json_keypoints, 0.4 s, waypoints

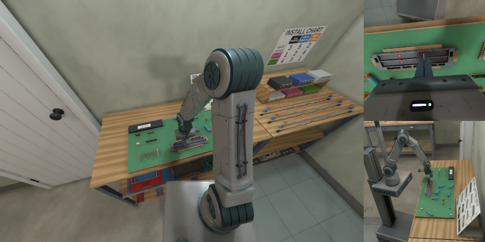R 405 125 62, 0 0 -100, -26 97 0, 1. Base. Camera 2 149 720, 66 -1 -75, -2 -100 0
{"arm": {"points": [404.9, 125.0, 182.5, 407.6, 114.5, 62.5, 402.1, 135.0, 62.5]}, "base": [0.0, 0.0, 0.000]}

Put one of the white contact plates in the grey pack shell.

{"arm": {"points": [404.8, 126.0, 176.8, 407.4, 116.0, 56.8, 402.2, 135.4, 56.8]}}
